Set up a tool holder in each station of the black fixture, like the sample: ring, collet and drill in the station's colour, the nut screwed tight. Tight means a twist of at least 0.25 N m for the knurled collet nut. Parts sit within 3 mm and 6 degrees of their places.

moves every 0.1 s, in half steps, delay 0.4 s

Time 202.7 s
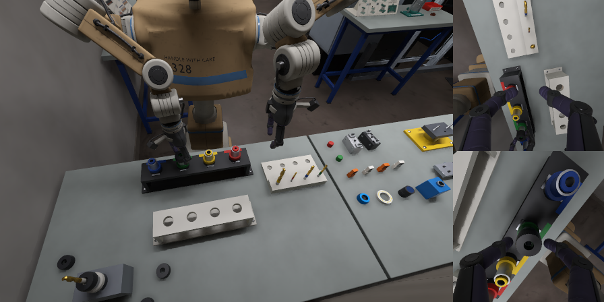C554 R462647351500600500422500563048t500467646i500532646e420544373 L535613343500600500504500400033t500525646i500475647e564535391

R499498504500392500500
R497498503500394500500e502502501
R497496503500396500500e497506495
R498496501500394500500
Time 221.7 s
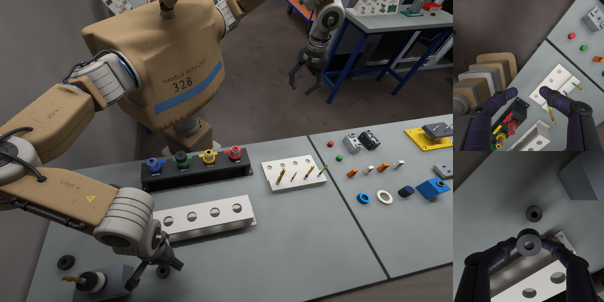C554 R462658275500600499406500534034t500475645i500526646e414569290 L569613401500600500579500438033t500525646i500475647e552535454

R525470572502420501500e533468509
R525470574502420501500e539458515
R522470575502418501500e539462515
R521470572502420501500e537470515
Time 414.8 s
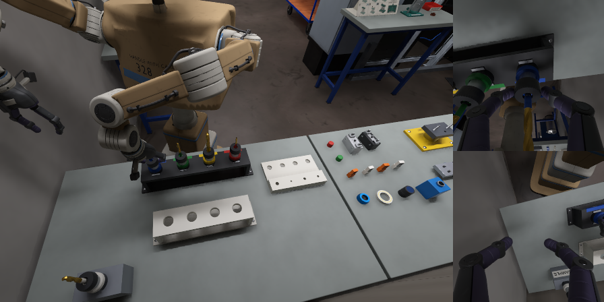C554 R371613348500600500600500492050t500466646i500533647e353535401 L437648346498594534400500493043t500529645i500469647e488562344

L503470503500498500500t500518500i500482500
L509450498496490499500
L519430491492480500500
L532424484488472499500
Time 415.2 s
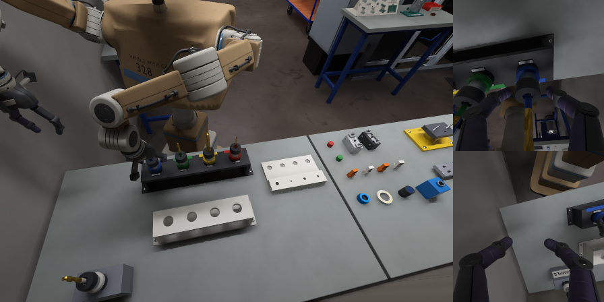C554 R371613348500600500600500492050t500466646i500533647e353535401 L437647345498594534400500494056t500537646i500464647e488562344

L543430475487468496500
L550440470487466494500
L551450467487466494500e546456513
L552454465487466494500e541454518
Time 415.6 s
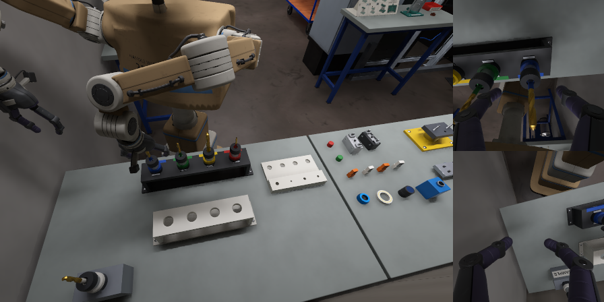C554 R371613348500600500600500492050t500466646i500533647e353535401 L440634343494596528402499480088t500553646i500448647e496553344

L553458465488468492500e532462517
L556462462488468490500e527464522
L557462460488466490500e521468522
L558462458488466490500e517474519
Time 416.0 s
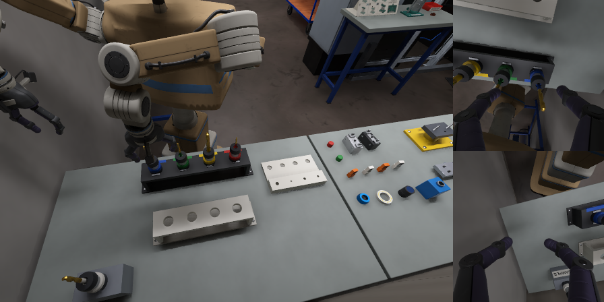C554 R371613348500600500600500492050t500466646i500533647e353535401 L450623335492598516410499456089t500553646i500448647e507544346

L559464459488468490500e511474520
L552474465490474491500e503478518
L539488474494482492500e497488510
L525496484495490495500
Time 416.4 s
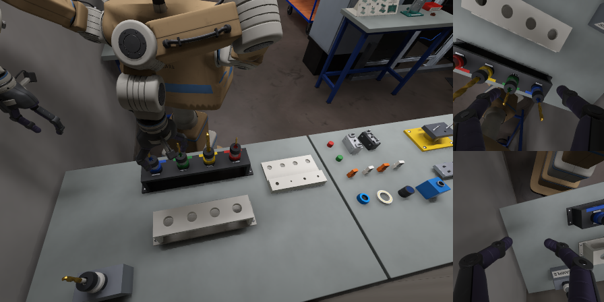C554 R371613348500600500600500492050t500466646i500533647e353535401 L463615325495600506424500435089t500553646i500447647e514537351

hold
L502498501
hold
hold
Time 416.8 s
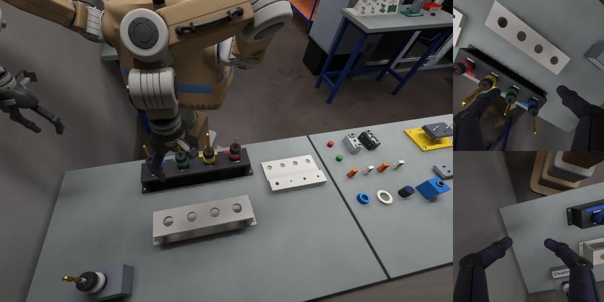C554 R371613348500600500600500492050t500466646i500533647e353535401 L471612319500600500434500425089t500553646i500447647e515534353

hold
hold
L499500504
hold
hold
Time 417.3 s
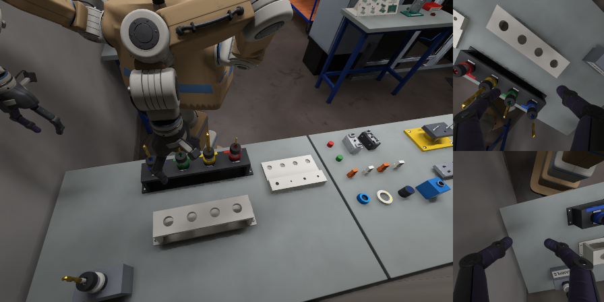C554 R371613348500600500600500492050t500466646i500533647e353535401 L471612318500600500434500425089t500553646i500447647e515534353

hold
hold
hold
hold
hold
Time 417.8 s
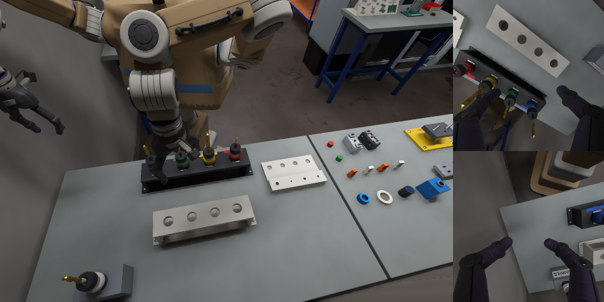C554 R371613348500600500600500492050t500466646i500533647e353535401 L471613318500600500434500425089t500553646i500447647e515534353

hold
hold
hold
hold
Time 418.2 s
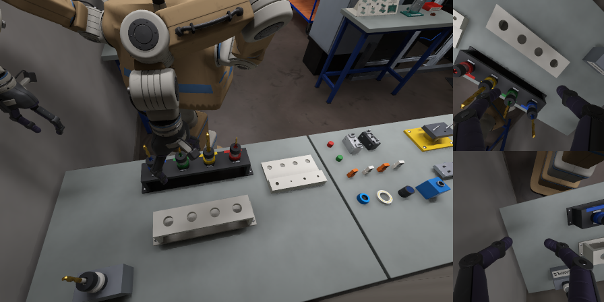C554 R371613348500600500600500492050t500466646i500533647e353535401 L471613318500600500434500425089t500553646i500447647e515534353

hold
hold
hold
hold
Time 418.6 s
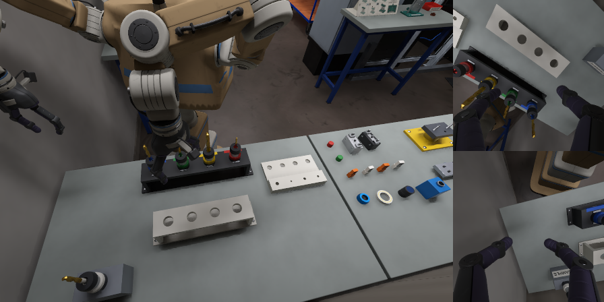C554 R371613348500600500600500492050t500466646i500533647e353535401 L471613318500600500434500425089t500553646i500447647e515534353

done
